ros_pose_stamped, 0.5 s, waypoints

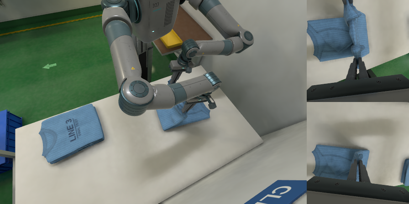R 537 -150 205, -8 -16 -98, -41 -90 18, 8. L 346 -64 207, -7 -16 -99, -41 -89 17, 8. Base. Camera 664 -541 921, -35 34 -87, 64 76 5
right_pose: {position: {x: 0.5367, y: -0.1501, z: 0.2047}, orientation: {x: 0.973, y: -0.210, z: -0.022, w: 0.089}}
right_gripper: {position: 0.0081}
left_pose: {position: {x: 0.3455, y: -0.0638, z: 0.2065}, orientation: {x: 0.973, y: -0.213, z: -0.019, w: 0.084}}
left_gripper: {position: 0.0077}
base: {forward: 0.0000, left: 0.0000, turn_left: 0.000}

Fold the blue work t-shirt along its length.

right_pose: {position: {x: 0.5634, y: -0.0895, z: 0.1439}, orientation: {x: 0.968, y: -0.211, z: -0.030, w: 0.135}}
right_gripper: {position: 0.0068}
left_pose: {position: {x: 0.3730, y: -0.0025, z: 0.1463}, orientation: {x: 0.968, y: -0.213, z: -0.029, w: 0.132}}
left_gripper: {position: 0.0060}
base: {forward: -0.0001, left: 0.0002, turn_left: 0.000}
